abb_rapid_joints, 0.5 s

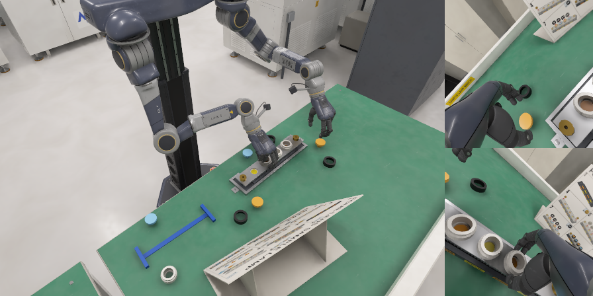R joints -3 24 -63 86 -13 -82 67, 419 69 46, 0 0 -100, 100 0 0, 48, tips 16 16 124, 24 79 125, 6 78 125, -10 43 56, -22 42 51. L joints 83 44 -89 98 47 -60 -5, 480 304 102, 0 0 -100, -97 26 0, 59, tips 15 -10 124, 24 -84 125, 6 -84 125, -10 -40 66, -21 -39 59. Torso joints 658. Base. Camera 891 -544 906, -53 45 -72, 67 75 -3
T_ROB_R: MoveAbsJ [-3.2,23.8,-63.2,85.8,-12.9,-81.7,67.5], vmax, fine, tool0;
T_ROB_R: g_MoveTo 47.5;
T_ROB_R: Set_thumb [16.0,15.9,124.3];
T_ROB_R: Set_index [24.1,78.7,125.3];
T_ROB_R: Set_middle [6.1,78.2,125.2];
T_ROB_R: Set_ring [-9.9,43.2,55.6];
T_ROB_R: Set_little [-21.7,41.8,50.8];
T_ROB_L: MoveAbsJ [83.3,43.7,-88.6,97.8,46.8,-59.6,-4.6], vmax, fine, tool0;
T_ROB_L: g_MoveTo 58.7;
T_ROB_L: Set_thumb [15.0,-10.1,124.3];
T_ROB_L: Set_index [23.7,-83.7,125.5];
T_ROB_L: Set_middle [6.3,-83.9,125.1];
T_ROB_L: Set_ring [-9.6,-40.4,65.7];
T_ROB_L: Set_little [-20.9,-38.8,59.3];
Set_torso [658.2];
Set_base [0.0,0.0,0.0];

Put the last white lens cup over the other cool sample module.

T_ROB_R: MoveAbsJ [-3.2,23.8,-63.2,85.9,-12.9,-81.8,67.4], vmax, fine, tool0;
T_ROB_R: g_MoveTo 55.2;
T_ROB_R: Set_thumb [14.9,11.6,124.3];
T_ROB_R: Set_index [24.2,82.6,125.3];
T_ROB_R: Set_middle [6.1,82.8,125.2];
T_ROB_R: Set_ring [-9.9,41.0,63.1];
T_ROB_R: Set_little [-21.3,39.8,57.1];
T_ROB_L: g_MoveTo 58.8;
T_ROB_L: Set_thumb [14.7,-10.2,124.3];
T_ROB_L: Set_index [23.7,-83.9,125.5];
T_ROB_L: Set_middle [5.8,-84.2,125.1];
T_ROB_L: Set_ring [-9.7,-40.5,65.3];
T_ROB_L: Set_little [-20.7,-38.8,59.3];
Set_base [0.1,0.0,0.0];
